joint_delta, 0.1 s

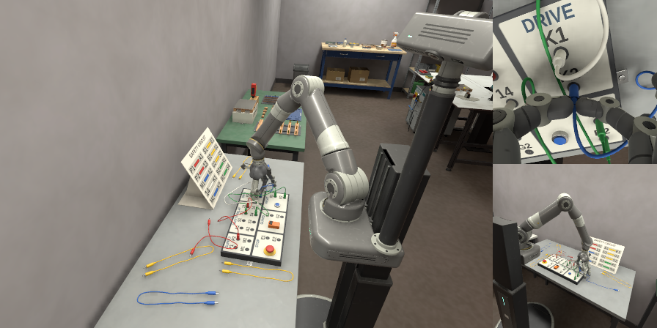R joints 61 44 15 107 -35 45 72, 371 -374 920, -12 5 -99, -40 -92 1, 1, tips 0 -14 157, 30 99 174, 0 11 159, -30 99 174. Torso joints 876. Base. Camera 303 886 1844, 10 -85 -51, -99 -13 2

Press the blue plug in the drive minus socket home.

R497513496494498498501499t500520488i500501499m500469477r500501499 T499 B500500500
